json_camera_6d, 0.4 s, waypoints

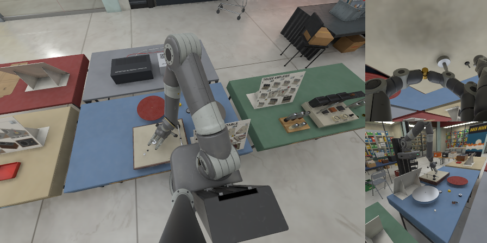R -179 106 947, -39 38 84, -40 75 -53, 7, tips 0 -18 158, 30 99 175, 0 12 160, -30 99 175. Base. Head -10 63. Camera 1027, 0 -45 -89
{"arm": {"position": [-0.179, 0.106, 0.947], "rotation": [0.829, 0.540, 0.146, -0.397, 0.752, -0.525], "gripper": 0.007, "thumb": [0.000, -0.018, 0.158], "index": [0.030, 0.099, 0.175], "middle": [0.000, 0.012, 0.160], "ring": [-0.030, 0.099, 0.175]}, "base": [0.000, 0.000, 0.000], "head": [-0.176, 1.100]}

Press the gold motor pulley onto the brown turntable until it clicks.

{"arm": {"position": [-0.198, 0.096, 0.940], "rotation": [0.712, 0.698, -0.078, -0.592, 0.537, -0.601], "gripper": 0.000, "thumb": [0.000, -0.013, 0.155], "index": [0.030, 0.099, 0.175], "middle": [0.000, 0.005, 0.156], "ring": [-0.030, 0.099, 0.175]}, "base": [0.000, 0.000, -0.001], "head": [-0.176, 1.100]}
